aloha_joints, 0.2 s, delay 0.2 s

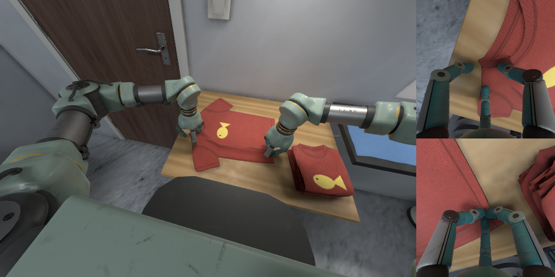R joints 90 33 -109 104 -120 85 17, 475 -151 812, 0 0 -100, -86 -51 0, 2, tips 0 -10 142, 7 4 141, -8 4 141. L joints 75 40 -87 106 -136 106 3, 472 188 817, 0 0 -100, 87 -50 0, 53, tips 0 34 147, 29 -17 146, -31 -18 147. Torso joints 324. Base. Camera 96 19 1349, 57 15 -81, 25 -97 0
[1.315, 0.700, -1.511, 1.857, -2.379, 1.848, 0.053, 0.37, 0.000, 0.034, 0.147, 0.029, -0.017, 0.146, -0.031, -0.018, 0.147, 1.571, 0.578, -1.895, 1.821, -2.089, 1.490, 0.292, 0.02, 0.000, -0.010, 0.142, 0.007, 0.004, 0.141, -0.008, 0.004, 0.141, 0.324, 0.000, 0.000, 0.000]

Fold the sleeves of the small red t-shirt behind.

[1.309, 0.695, -1.515, 1.855, -2.386, 1.844, 0.061, 0.37, 0.000, 0.036, 0.147, 0.031, -0.018, 0.146, -0.032, -0.016, 0.148, 1.567, 0.576, -1.897, 1.816, -2.089, 1.488, 0.290, 0.09, 0.000, 0.008, 0.130, -0.016, -0.009, 0.122, 0.015, -0.009, 0.122, 0.323, 0.000, 0.000, 0.000]
